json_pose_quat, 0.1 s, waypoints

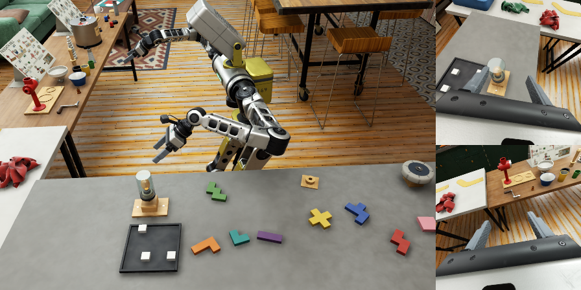R 506 -471 259, 80 -25 -55, -30 -95 0, 79. L 457 378 255, 76 -4 -65, -14 -98 -11, 80. Base. Camera 469 1385 1088, -18 -75 -64, -96 26 -3
{"right": {"position": [0.506, -0.471, 0.259], "rotation": [0.071, 0.869, -0.135, 0.471], "gripper": 0.079}, "left": {"position": [0.457, 0.378, 0.255], "rotation": [0.020, -0.903, 0.089, -0.421], "gripper": 0.080}, "base": [0.000, 0.000, 0.000]}

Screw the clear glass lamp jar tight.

{"left": {"position": [0.454, 0.377, 0.257], "rotation": [-0.010, -0.900, 0.031, -0.435]}}
